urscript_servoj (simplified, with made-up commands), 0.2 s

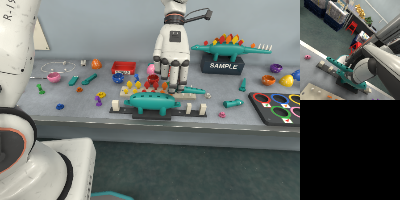R joints 42 30 92 -54 112 118, 355 -380 136, -1 1 -100, -98 19 1, 17, tips 22 47 176, 34 85 178, 7 86 178, -14 61 80, -31 59 72. Torso joints 504. Base. Camera -129 -230 491, 76 -9 -65, -12 -99 1
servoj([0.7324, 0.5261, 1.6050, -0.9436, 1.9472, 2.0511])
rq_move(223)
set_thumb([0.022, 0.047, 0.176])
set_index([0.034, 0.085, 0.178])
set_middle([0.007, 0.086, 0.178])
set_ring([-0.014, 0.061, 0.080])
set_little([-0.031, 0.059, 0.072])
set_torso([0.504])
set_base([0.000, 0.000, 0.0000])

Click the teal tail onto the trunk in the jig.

servoj([0.7811, 0.5963, 1.5644, -0.9475, 1.8819, 2.0608])
rq_move(251)
set_thumb([0.028, 0.094, 0.154])
set_index([0.030, 0.061, 0.168])
set_middle([0.008, 0.063, 0.166])
set_ring([-0.015, 0.061, 0.080])
set_little([-0.030, 0.059, 0.073])
